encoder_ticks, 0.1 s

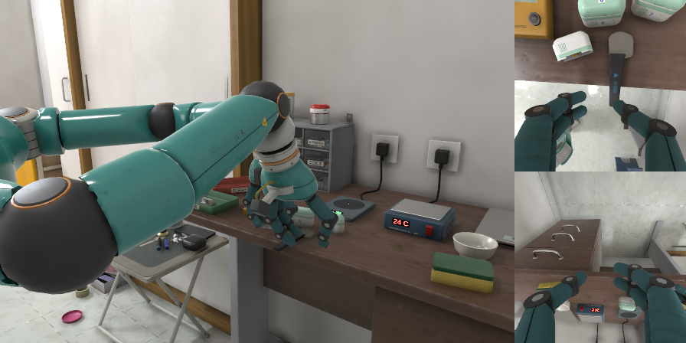R joints 115 53 -55 81 78 -84 -84, 684 -96 102, 34 21 -92, -71 70 -10, 38, tips 0 -28 145, 12 27 146, -12 27 147. L joints 122 40 -68 63 -98 100 5, 654 93 53, 6 11 -99, 71 -70 -3, 37, tips 0 27 145, 12 -28 146, -12 -27 147. Torso joints 269. Camera 536 -670 365, 11 96 -25, 99 -12 0
3353,2648,1418,2965,2938,1089,1088,38,0,-28,145,12,27,146,-12,27,147,3435,2502,1276,2770,929,3188,2103,37,0,27,145,12,-28,146,-12,-27,147,269

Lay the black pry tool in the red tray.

3353,2648,1418,2966,2938,1089,1088,38,0,-29,145,12,27,146,-12,27,146,3435,2455,1266,2699,913,3161,2079,38,0,29,145,12,-27,146,-12,-27,147,269
